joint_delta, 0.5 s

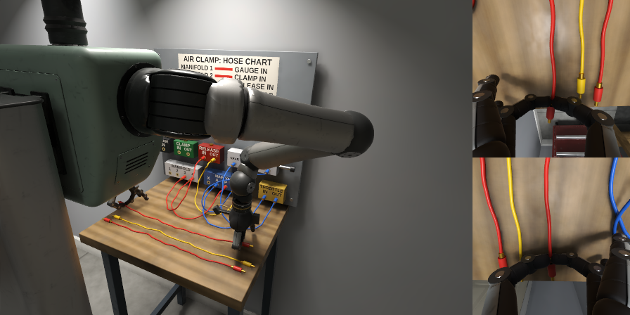R joints 76 54 -115 124 -62 -28 147, 344 -243 21, 3 1 -100, 99 13 3, 0, tips 0 -11 127, 23 95 135, 0 7 129, -23 88 139. L joints 76 58 -114 126 -62 -29 143, 343 259 26, 5 0 -100, -98 17 -5, 0, tips 0 10 127, 23 -86 141, 0 -7 129, -23 -87 141. Torso joints 865. Base. Camera -295 -495 604, 85 37 -37, 41 -91 3

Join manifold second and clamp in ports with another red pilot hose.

R586518505653405500449500t500520486i500490506m500470474r500490505 L615548514658412533380500t500485490i500507503m500525482r500507504 B500500500
